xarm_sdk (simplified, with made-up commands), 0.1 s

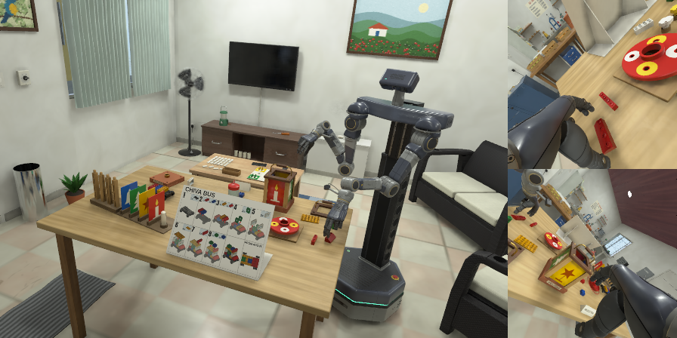R 349 -367 241, 46 -14 -88, 87 27 41, 80, tips 15 -1 124, 24 95 126, 6 95 125, -10 40 66, -21 39 60. L 646 116 52, 0 0 -100, -97 -25 0, 85, tips 15 4 124, 24 -97 126, 6 -97 125, -10 -40 66, -21 -39 60. Base. Camera 1892 931 906, -62 -69 -37, -76 65 6
right.set_servo_cartesian([349.1, -366.6, 241.0, 155.0, 14.2, 100.7])
right.set_gripper_position(712)
right.move_thumb(15.3, -0.8, 124.2)
right.move_index(23.5, 94.6, 125.8)
right.move_middle(6.2, 94.6, 125.5)
right.move_ring(-10.0, 40.5, 65.9)
right.move_little(-21.1, 39.3, 59.7)
left.set_servo_cartesian([646.1, 115.7, 51.8, -179.8, 0.1, -75.7])
left.set_gripper_position(756)
left.move_thumb(15.3, 3.6, 124.3)
left.move_index(23.7, -96.8, 125.8)
left.move_middle(6.0, -96.9, 125.5)
left.move_ring(-10.0, -40.1, 66.3)
left.move_little(-21.4, -39.0, 59.7)
base.move(0.0, 0.0, 0.0)

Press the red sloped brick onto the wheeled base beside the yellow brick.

right.set_servo_cartesian([349.2, -366.4, 241.0, 155.0, 14.2, 100.7])
right.move_thumb(15.5, -1.3, 124.2)
right.move_index(23.5, 95.4, 125.8)
right.move_middle(6.2, 94.5, 125.5)
right.move_ring(-10.1, 40.1, 65.4)
right.move_little(-20.8, 39.3, 59.9)
left.set_servo_cartesian([644.3, 116.5, 36.1, -179.8, 0.1, -75.7])
left.set_gripper_position(710)
left.move_thumb(15.3, 1.6, 124.3)
left.move_index(23.7, -94.8, 125.8)
left.move_middle(6.0, -95.1, 125.5)
left.move_ring(-10.0, -40.2, 65.3)
left.move_little(-20.5, -39.0, 59.2)
base.move(-0.1, -0.2, 0.0)
